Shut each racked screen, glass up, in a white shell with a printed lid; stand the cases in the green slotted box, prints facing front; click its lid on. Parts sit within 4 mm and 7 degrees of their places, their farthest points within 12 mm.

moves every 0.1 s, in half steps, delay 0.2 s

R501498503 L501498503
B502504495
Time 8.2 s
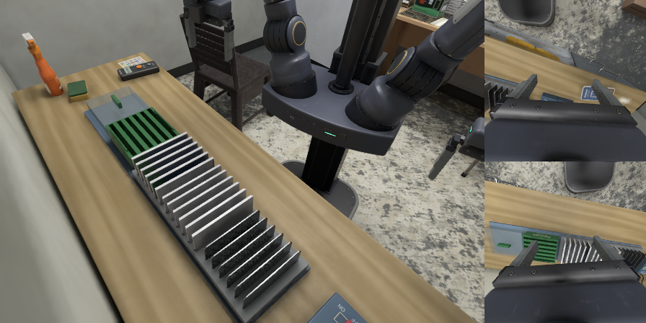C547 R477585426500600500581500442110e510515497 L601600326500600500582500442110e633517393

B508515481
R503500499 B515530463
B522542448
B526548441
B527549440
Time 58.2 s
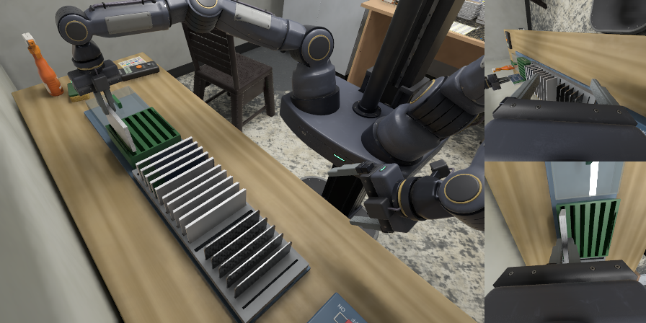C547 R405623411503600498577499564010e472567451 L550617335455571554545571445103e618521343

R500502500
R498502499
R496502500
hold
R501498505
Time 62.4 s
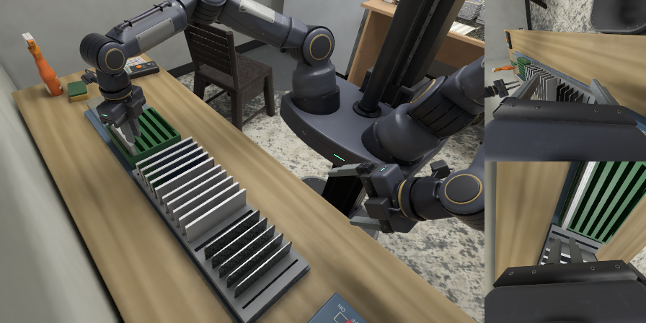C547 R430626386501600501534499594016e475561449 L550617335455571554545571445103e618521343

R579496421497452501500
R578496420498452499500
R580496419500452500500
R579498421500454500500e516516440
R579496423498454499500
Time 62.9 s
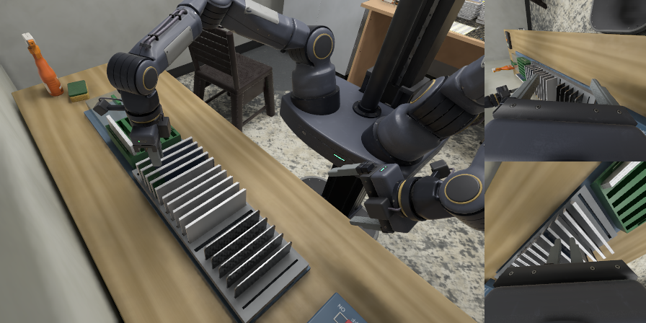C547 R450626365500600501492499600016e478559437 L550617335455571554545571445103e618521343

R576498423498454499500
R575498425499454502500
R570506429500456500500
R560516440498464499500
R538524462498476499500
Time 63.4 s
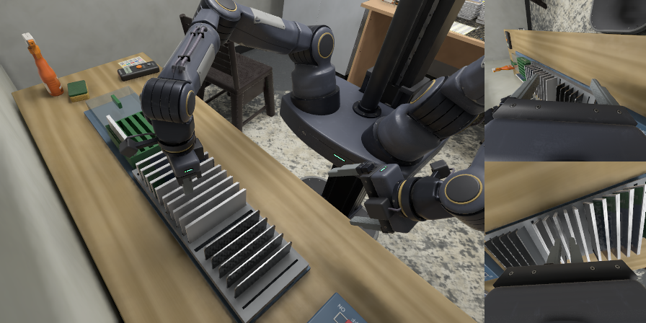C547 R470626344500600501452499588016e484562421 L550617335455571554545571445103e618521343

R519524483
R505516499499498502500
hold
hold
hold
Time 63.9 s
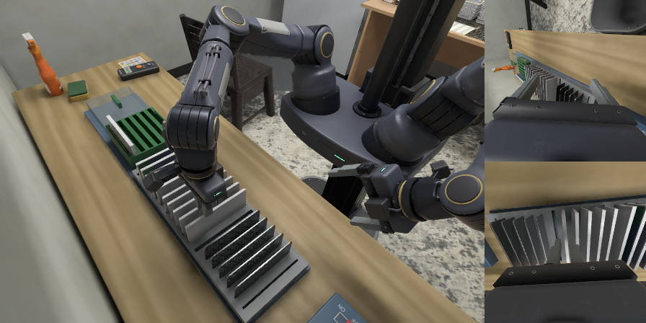C547 R479631335500600500436500577016e488566413 L550617335455571554545571445103e618521343

hold
hold
R498498503
R497498505
hold
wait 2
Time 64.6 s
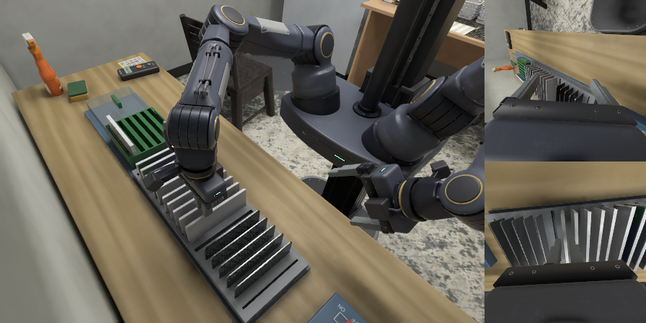C547 R478631335499600500436500577016e488566413 L550617335455571554545571445103e618521343

R502510501
R502520501
R502528501
R502528501e492524498
R501524503e492522498
R501518503e497514498
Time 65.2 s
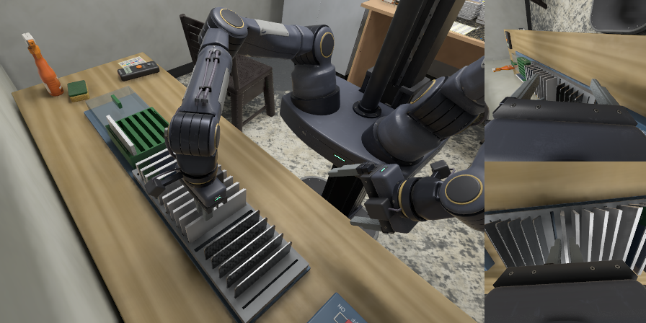C547 R478635335499600500436500577016e487568413 L550617335455571554545571445103e618521343

R502512501
R502508501498498499484
hold
R500500504500500500500
R501498503
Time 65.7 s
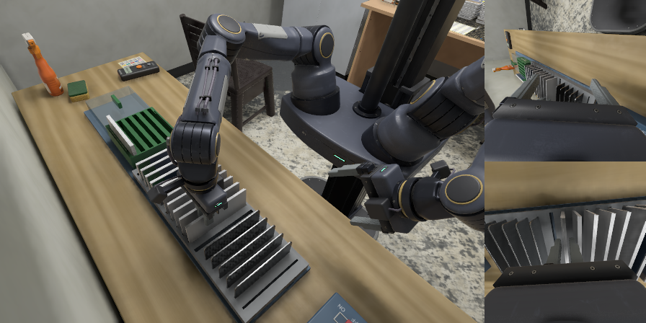C547 R478639335500600500436500577016e486571413 L551617335455571554545571445103e618521343

hold
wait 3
R500496504
R500486504
R500470504
R498442503
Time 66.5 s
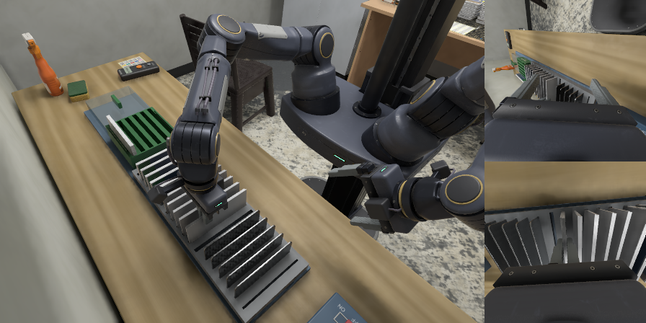C547 R479639335500600500436500577007e486571413 L551617335455571554545571445103e618521343

R498418503
R502404504502502501500
R510404503500508500500
R519428506500530500500
R533454512500554500500
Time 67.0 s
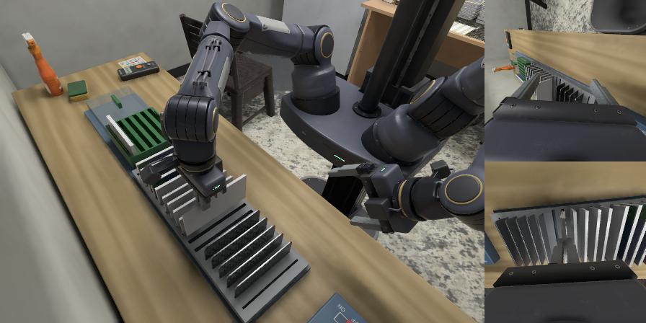C547 R478624335500600500436500577007e489564413 L550617335455571554545571445103e618521343

R545484514500570500500e502478513
R551500515498578499500
R550506517499582497500
R552506518501586498500
R553506516501586498500
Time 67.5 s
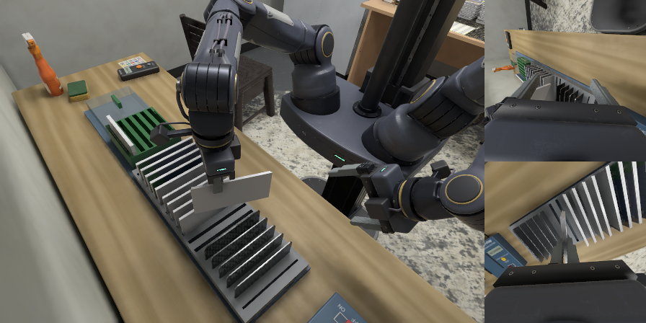C547 R487614337499600500479500598007e491556416 L550617335455571554545571445103e618521343

R553506516501584498500
R556506516500586496500e512480507
R556504516501586494500e509482508
R555506517500586491500
R555504517500584488500
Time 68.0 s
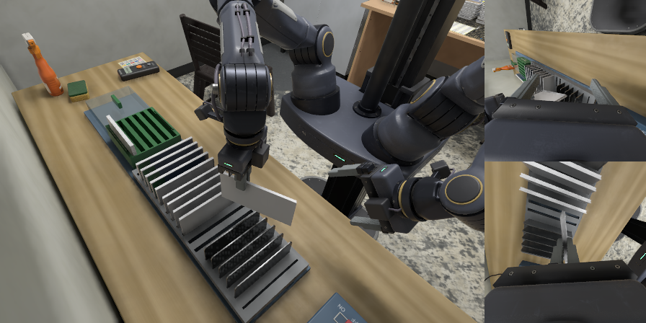C547 R501616341501600500552500585007e494548419 L551617335455571554545571445103e618521343

R557506517502586485500
R557504514501582482500
R557506514499584481500
R557504514497584480500
R558504512498582478500
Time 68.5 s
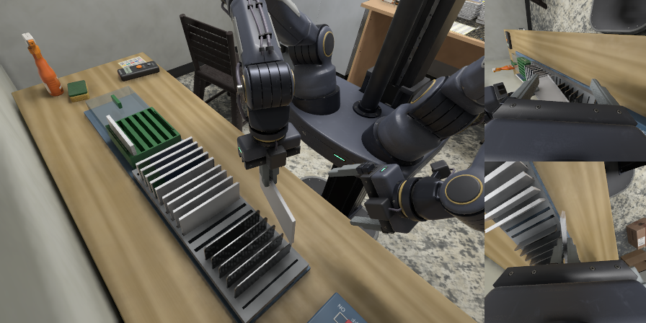C547 R515618344511599497596490526007e497542422 L551617335455571554545571445103e618521343

R558504512498584478500e511476525
R556504511497582477500
R553504512495578476500
R559504510487566470500
R561502510479548465500 L501500503
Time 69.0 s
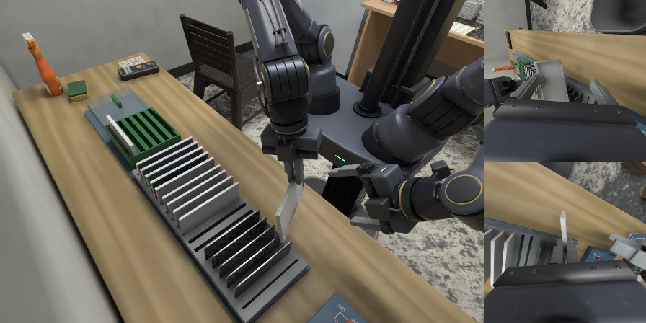C547 R530620347521596482586473456007e501535429 L551617335455571554545571445103e618521343

R558500508469528462500 L495506509
R550498505464510466500 L490512513
R539496504466502471500 L488516514
R530496503475500479500 L489516512
R517496503486500488500 L494510510
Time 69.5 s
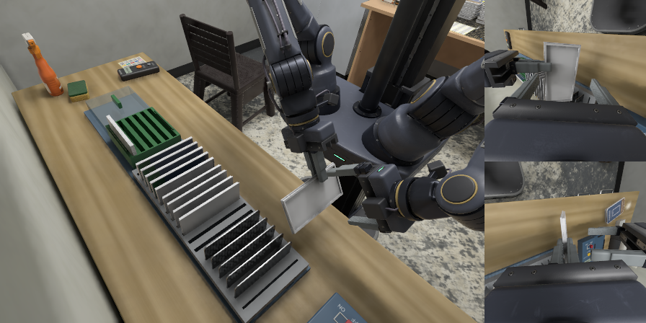C547 R544620349538581455552441438007e499532438 L550618336455571554545571445103e617521342

hold
hold
hold
L491508511
L482518520
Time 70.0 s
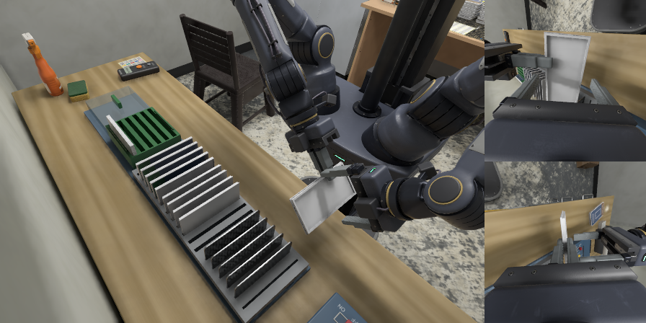C547 R548620349545571446545429446007e493537441 L548620338455571554545571445103e616522341

L481520521
L488516516
L494510510
L497504505499500497476
hold
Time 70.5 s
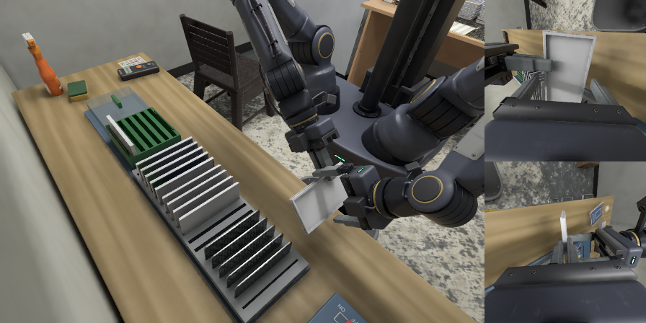C547 R548620349545571446545429445007e493537441 L545624341455571554545571445103e613523339

L501500503500500500500
hold
hold
hold
hold
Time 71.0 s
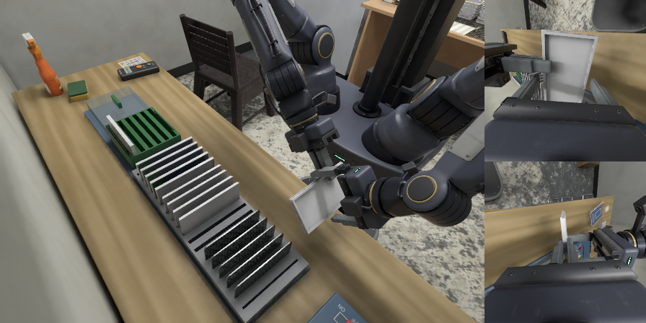C547 R548620349545571446545429445007e493537441 L544625341455571554546570445094e612524339

hold
R501498503500500500513 L501498503500500500493
L501498503500500500504
hold
hold
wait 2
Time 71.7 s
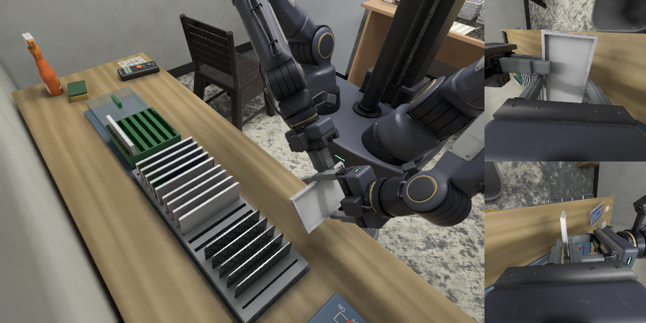C547 R548620349545571446545429445020e493537441 L544625342455571554546570445085e612524339

R501498503 L503500499
R495490509 L507508495498500499500
R489484512501500503493 L515518486495500497500
R473482503508500507500 L524532474485500489500
R458486485515500513500 L534544464476500482500
R453500462523500520500 L537550459470500476500
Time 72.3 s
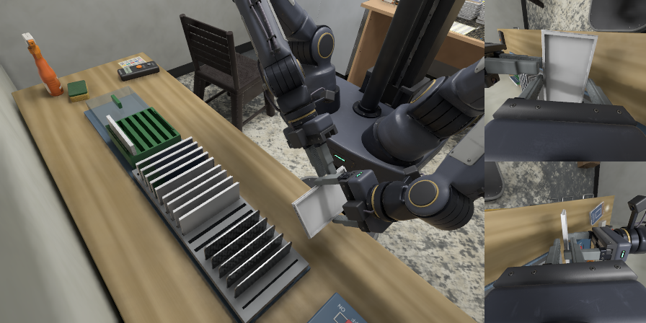C547 R546618351545572446546430445020e493536443 L546628339457573553547568444085e612524338

R457516446528500523500 L539548460470500476500
R459524438529500526500e532512408 L539548460470500476500
R458524437531500527500 L540548458469500473500
R457524439529500526500 L539546460469500473500
R458522437529500526500 L540544458468500475500
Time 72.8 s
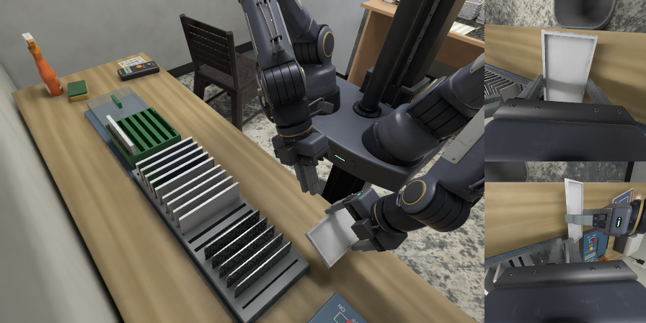C547 R535620338530589465557454432013e500535431 L556641329474591532558541430085e608524339

R457522439529500526500 L541544461470500476500
R457524439529500526500 L538542462470500476500e434508515
R459530442526502524500 L531532469476500482500e437510517
R464536450523502520500 L522522478483500486500e451508513
R477536468514500515500 L513510489491500492500
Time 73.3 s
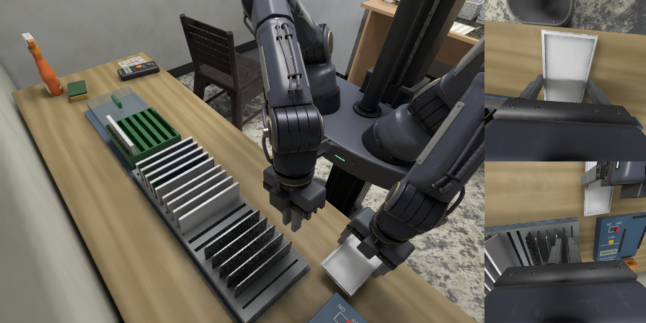C547 R523627322508599491564487424013e511546405 L566653318495600506564508423085e596525341

R489530487
R497514498501500503500
hold
R499500502
hold
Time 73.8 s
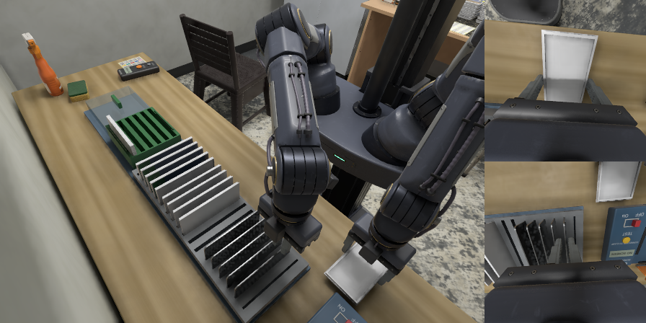C547 R519634315500600501564501423013e518558392 L568655315500600500564500423085e590526343

hold
hold
R501508503 L501510503
R501518503 L502520504498498499500
R501526503 L501520503
R501526503 L501514503
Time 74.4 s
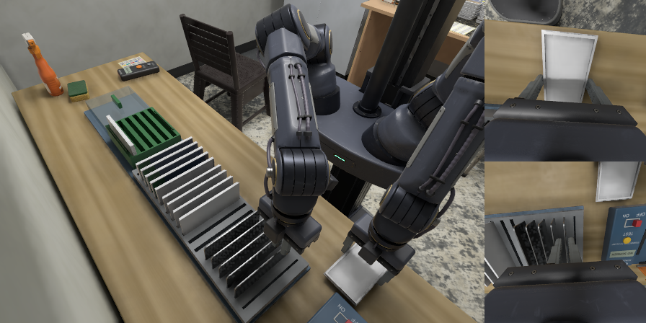C547 R519635315500600500564500423013e518559392 L568656315500600500564500423085e589526342

R501522503 L501508503
R501516503 L501504503
R501510503
R501506503498500499487 L501500503500500500510
L501500503500500500507
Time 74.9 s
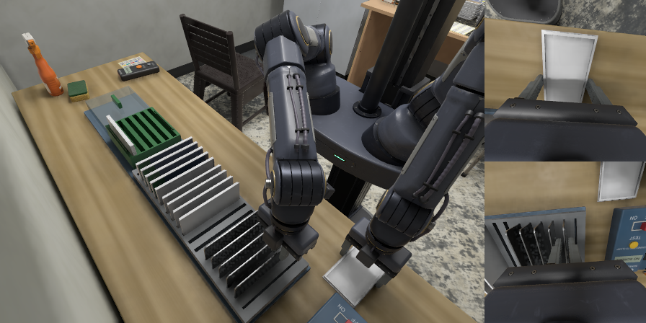C547 R519641315500600500564500423013e518561391 L568659316500600500564500424085e587528341

R501500503
R501498503
hold
hold
hold
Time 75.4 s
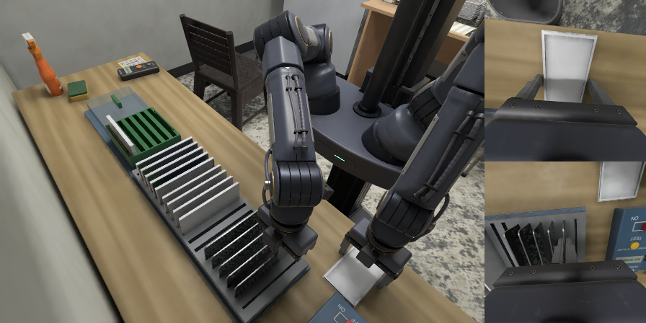C547 R519642315500600500564500423003e518561391 L568659316500600500564500424092e587529340

hold
R501496503 L499498502
R501486503 L499490502
R501470503 L498476503500500500497
R501442503 L495454509504500505497
R500420504 L491438516510500510497
R507406511497500498500 L484434521519500515500
R518410522491500492500 L478440527524500518500
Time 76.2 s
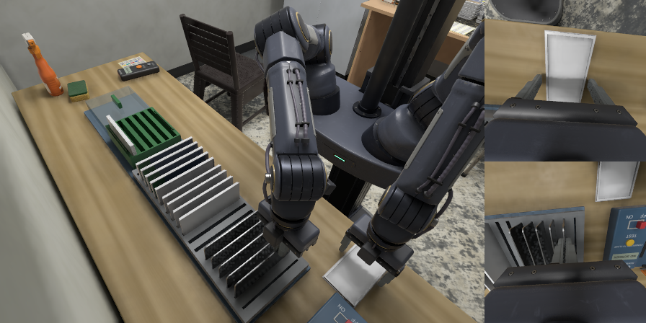C547 R519636315500600500564500423003e518559392 L567655316499600501564502423092e590526343

R532444537483500486500e463438564 L474444529527500522500
R545476554475500479500 L472442533527500522500
R555498561471500474500 L472442533527500522500
R557502562471500474500 L473442531527502522500
R558504563471500474500 L474442529527500525500
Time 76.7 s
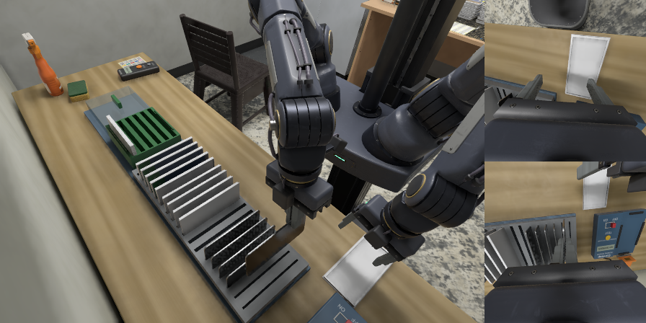C547 R525620322509599488563485424003e513544405 L562639322482596521562528427089e607521344

R557502565470500476500 L474440529527500525500
R556500564470500476500 L474440529528500523500
R556500564471500474500 L472444533527500522500
R554502563471498474500 L469460538523500520500
R550500558472498477500 L467480541521500516500
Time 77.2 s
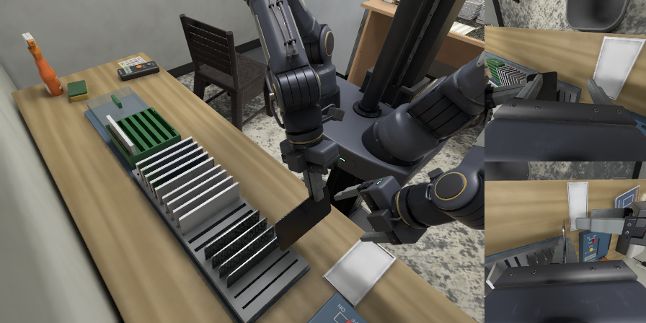C547 R540620338530588463556453432003e503534427 L555624329464583543553556436089e615520344

R541500546479500481500 L474500534513500510500
R527498529486500488500 L484510523
R514500515 L493510512
R505500507 L498504503500500500500
hold
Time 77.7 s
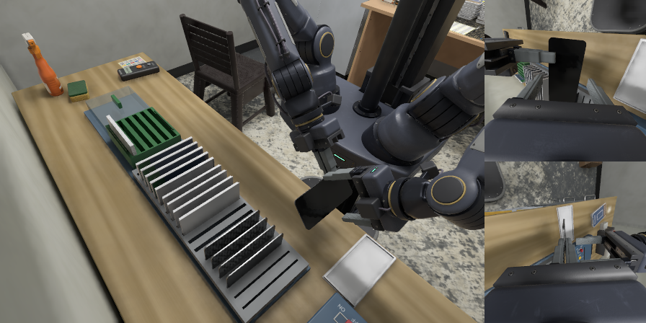C547 R551621350544572446546430445003e495535440 L548620337455571554545570446089e614521342

R502498501498500499500 L502498501
hold
hold
hold
hold
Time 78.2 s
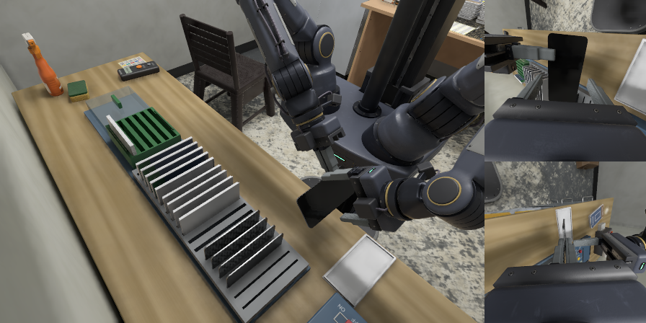C547 R552621351545570445545429446003e494536440 L548621338455571554545571446089e614521342

R499500502
hold
R502500501
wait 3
L499506511
L495514518
L493518521
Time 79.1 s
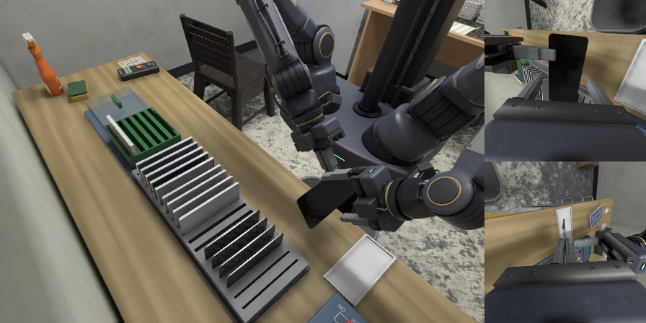C547 R552621351545570445545429446003e494536440 L548621338455571554546571446089e614521342

L491516516
L494510510
L497504505500500500478
L500500504
hold
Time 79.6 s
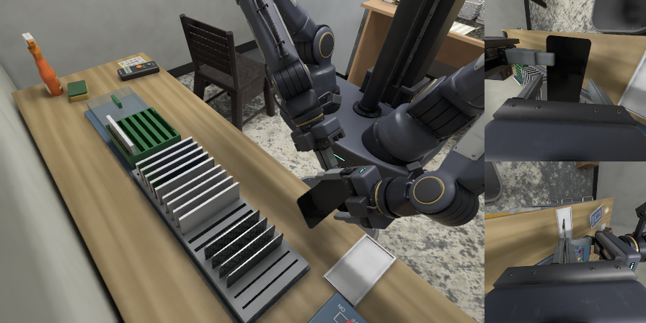C547 R552621351545570445545429446003e494536440 L546625341455571554545571446089e612522340

hold
hold
hold
hold
L502498501498500499494
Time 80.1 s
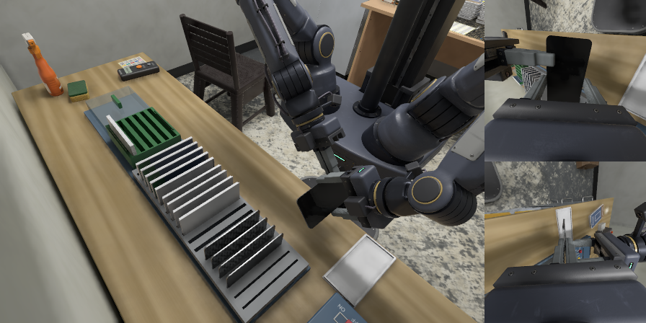C547 R552621351545570445545429446003e494536440 L546625341455571554545571446072e611522340

hold
hold
hold
R499500502502500501513
hold
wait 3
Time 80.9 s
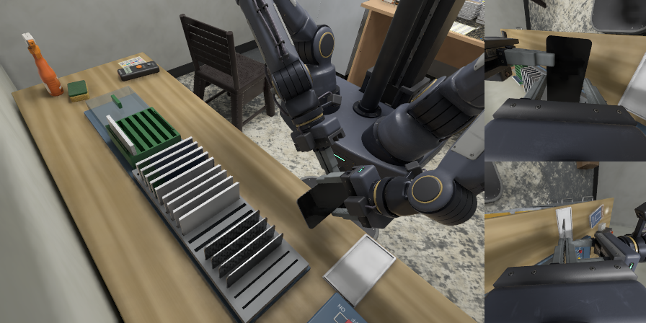C547 R552621351545571446545429446003e494536440 L546625341455571554546570446072e611522341

hold
R499492506 L504504498
R492484514 L509512492498500499500
R474478525502500501500 L518526480492500493500
R450476536504500505500 L527538469481500485500
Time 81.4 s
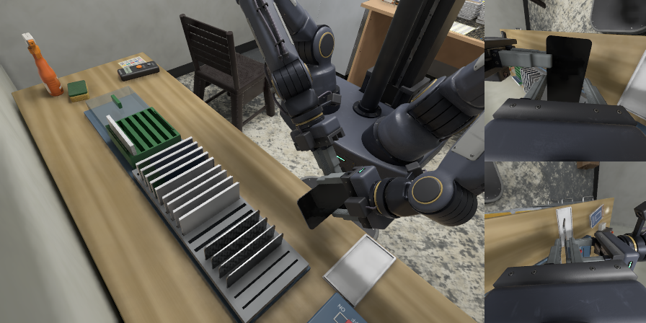C547 R551620351545571446545429446016e494536440 L546625341455571554546570445072e611522340

R424484544510500510500e487498567 L531546462473500478500
R403496546517500514500e491500560 L534548460470500476500
R394508541519500515500 L534546460470500476500
R391512542521500516500 L535546458468500475500
R391514542521500516500 L535544458468500475500
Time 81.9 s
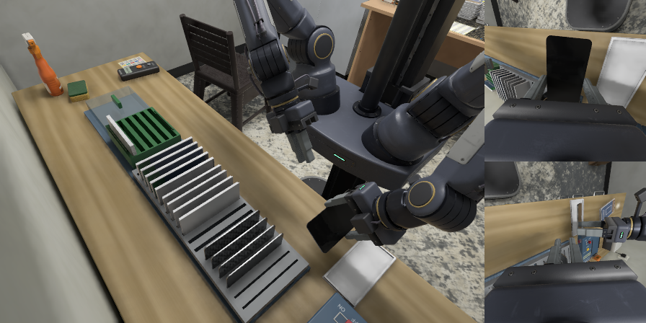C547 R533617361539579452550438440016e492535455 L553636332468586539555550434072e608523340

R388514542521500516500 L536544456468500475500
R391512542520500518500 L535542455470500476500e443504511
R390510543521500519500 L535544458471500474500e432508514
R390510543521500519500 L532538463472500477500
R389512541521500516500 L526528471478500483500
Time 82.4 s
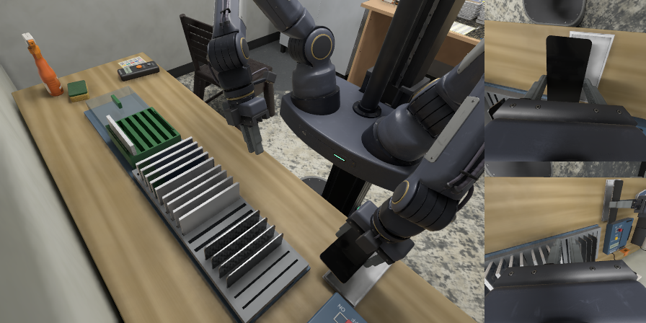C547 R505620371527591467558458431016e492534461 L562648320488598514563518424072e599523342

R392510540521500516500 L517516482485500489500
R391510542520500518500
R393510543520500518500e483518490
R393510543520500518500
R397514540521500516500
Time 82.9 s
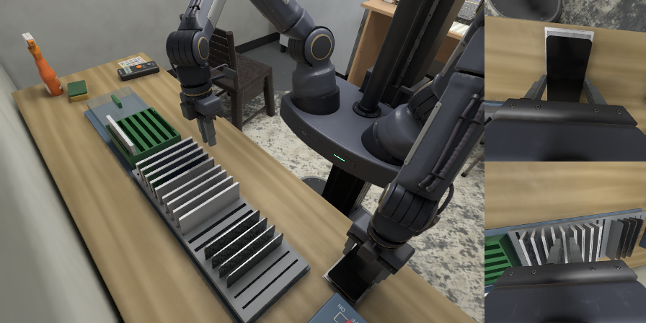C547 R476623381513598485563480425016e491536460 L567654315500600499564500423072e588526345

R409522535517500514500
R433528524512500511500
R462530515507500508500
R488522505
R499510502
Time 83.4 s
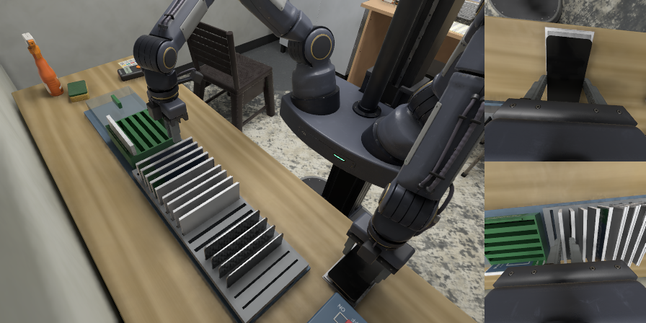C547 R453629390501600499564499423016e486541456 L567654315500600500564500423072e588525345

hold
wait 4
R504498500
hold
hold
hold
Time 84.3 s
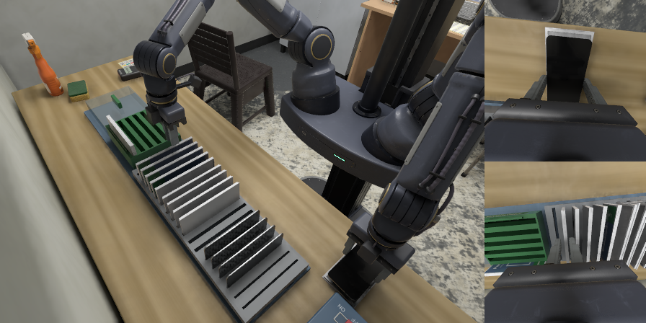C547 R452631390500600500564500423016e485542455 L567654315500600500564500423072e588525345

R502508501 L505504503
R502520501 L509510505500498500500
R502528501 L508514507
R500526500 L504512505
R502522501 L502508501
R502520501 L500506500
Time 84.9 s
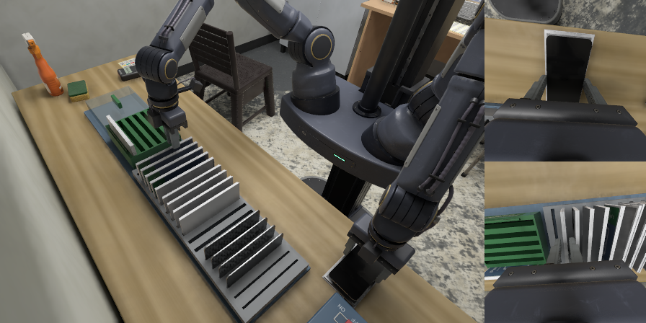C547 R452635390500600500564500423016e484544455 L568656315500600500565500424072e587526344

R502512501
R502506501 L502502501
hold
R502500501
hold
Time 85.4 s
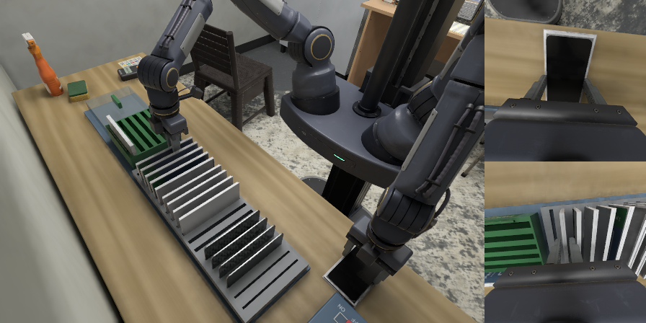C547 R452639390500600500564500423016e483545454 L568658315500600500565500424072e586527343

hold
hold
R502498501500500500484 L502500501500500500510
L502500501500500500507
hold
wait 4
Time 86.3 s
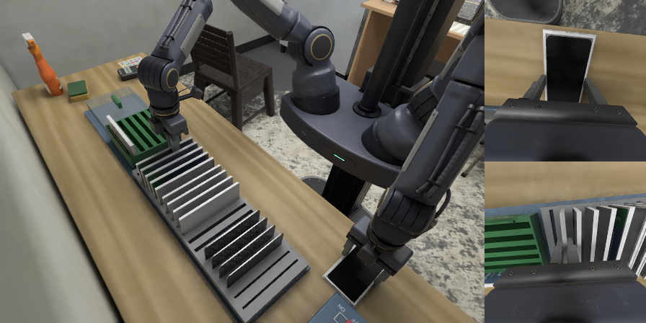C547 R452639390500600500564500423007e483546454 L568658316500600500565500424079e586527343

hold
R502496501 L502498501
R502486501 L502494501
R502472501 L502488501
R502446501e510486510 L502478501
R502422501e515478513 L500466504502500501524
R503406502e521472512 L495456509506500506500
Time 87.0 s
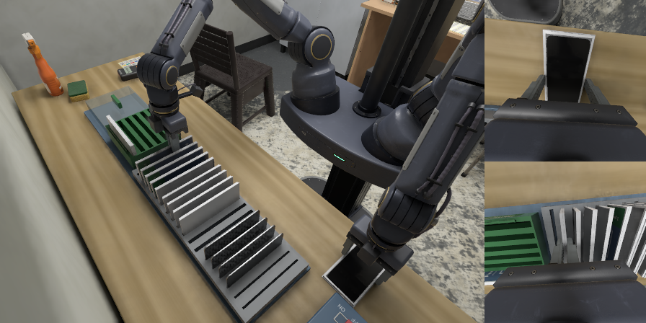C547 R452637390500600500564500423007e484544454 L568657316500600500565500424079e587527343

R511402497 L490452513511500509500
R542424483494500494500 L487454515515500513500
R575460469488500489500 L485460519517502514500
R596486460483500486500 L482462520519500515500
R600500458481500485500 L482464520519500515500
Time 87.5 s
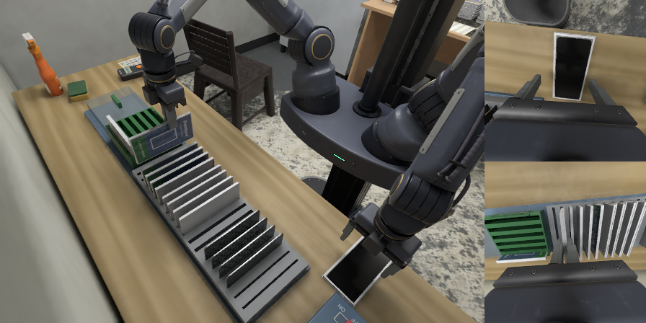C547 R455616389501600498564498423007e489537457 L566646318494600507564509424103e597522346

R605506456479500484500 L482462520521500516500
R605508456481500485500e501498505 L484462521519500515500
R605508456481500485500 L484462521518500517500
R604508455479500484500 L484462521518500517500
R604506455479500484500 L484462521519500515500
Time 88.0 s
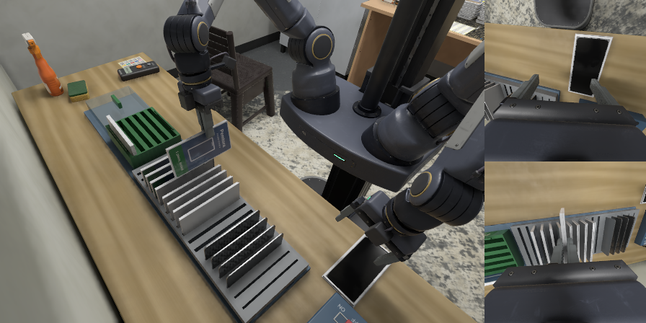C547 R481615378514597482562477425007e493533460 L561637323481595524561530427103e607520346

R605506456482500483500 L484460521519500515500
R602506459482500483500 L484462521519500515500
R603506457481500485500 L484462521519500515500
R605506456479500484500 L483460522519500515500
R604504458479500484500e489514471 L484462521519500515500
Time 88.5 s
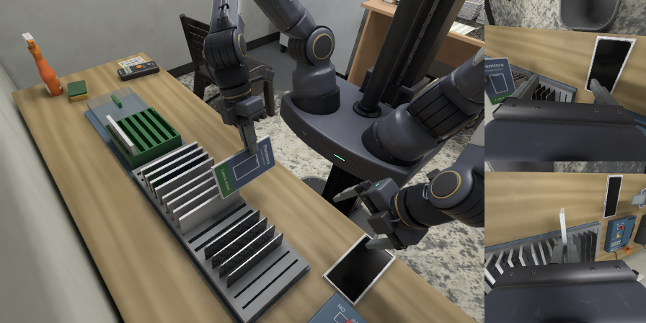C547 R507618366528590467558457431007e493534458 L557627328468587538556550434103e612519346

R604504458479500484500e489518464 L479466525519500515500
R602504459481500485500e492516457 L477476528519500515500
R591504462483500486500 L477494528512500511500
R581504468484500488500 L480508528508500507500
R559502478489500491500 L486512520
